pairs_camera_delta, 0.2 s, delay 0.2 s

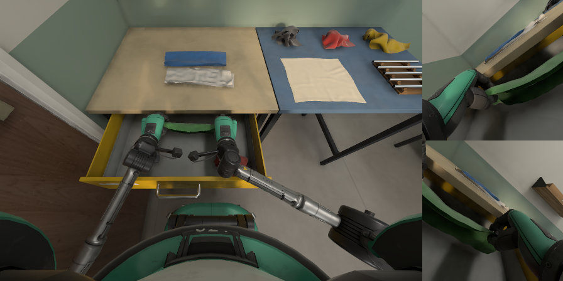R 32 -58 574, -1 -11 99, 0 -99 -11, 0, tips 15 42 123, 21 56 125, 4 57 125, -12 52 122, -27 55 109. L -185 -65 577, 1 -10 99, 0 99 10, 0, tips 15 -42 123, 21 -56 125, 4 -56 125, -12 -51 122, -28 -53 110. Base. Head 0 50. Camera 1201, 0 -47 -88

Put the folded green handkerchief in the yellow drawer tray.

R: position x=+0 y=-2 z=+14 rotation rx=-0.5 ry=+0.0 rz=+0.0 grip=-1 thumb thumb_x=+0 thumb_y=+1 thumb_z=+0 index index_x=+0 index_y=-1 index_z=+0 middle middle_x=+0 middle_y=+0 middle_z=-1 ring ring_x=+0 ring_y=+0 ring_z=+0 little little_x=+0 little_y=+0 little_z=+0 | L: position x=+0 y=-3 z=+13 rotation rx=-0.5 ry=+0.0 rz=+0.0 thumb thumb_x=+0 thumb_y=-2 thumb_z=-1 index index_x=+0 index_y=+3 index_z=-1 middle middle_x=+0 middle_y=+0 middle_z=+0 ring ring_x=+0 ring_y=+0 ring_z=+0 little little_x=+0 little_y=+0 little_z=+0 | base forward=+0 left=+0 turn_left=+0.0
